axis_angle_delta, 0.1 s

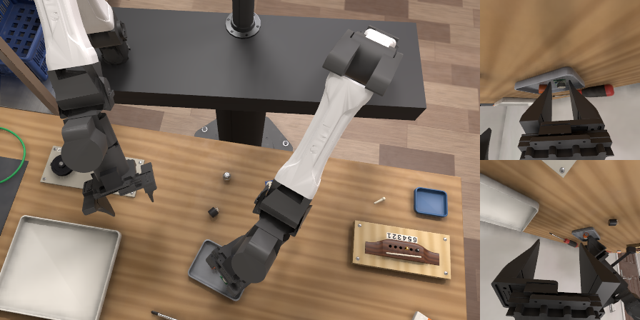R 438 -189 105, 63 28 -72, -43 90 -2, 75. L 545 17 18, 43 -49 -76, 74 67 0, 33. Camera 612 31 838, -35 -2 -93, -6 100 0

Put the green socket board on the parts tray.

right gripper: 7.5
left position: -0.2 0.2 1.8; rotation: 0.45 0.89 0.02 0.1
